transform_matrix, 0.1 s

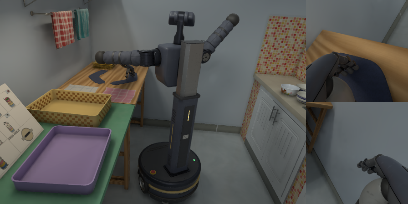R 410 -485 200, 0 0 -100, 100 0 0, 96, tips 15 -12 123, 21 106 124, 4 106 125, -13 107 122, -28 104 102. L 554 164 30, 1 -2 -100, -51 86 -2, 76, tips 15 -1 124, 21 -93 126, 4 -92 125, -12 -93 121, -28 -95 107. Base. Camera -1209 795 679, 81 -40 -43, -42 -90 5
right matrix: 0.000 1.000 0.000 0.410 1.000 0.000 0.000 -0.485 0.000 0.000 -1.000 0.200; gripper: 0.096; thumb: 0.015 -0.012 0.123; index: 0.021 0.106 0.124; middle: 0.004 0.106 0.125; ring: -0.013 0.107 0.122; little: -0.028 0.104 0.102
left matrix: -0.862 -0.506 0.012 0.554 -0.506 0.862 -0.016 0.164 -0.003 -0.020 -1.000 0.030; gripper: 0.076; thumb: 0.015 -0.001 0.124; index: 0.021 -0.093 0.126; middle: 0.004 -0.092 0.125; ring: -0.012 -0.093 0.121; little: -0.028 -0.095 0.107
base: 0.000 0.000 0.000

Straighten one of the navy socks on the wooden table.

left matrix: -0.862 -0.506 0.013 0.554 -0.506 0.862 -0.015 0.164 -0.003 -0.020 -1.000 0.024; middle: 0.004 -0.093 0.125; ring: -0.012 -0.093 0.122
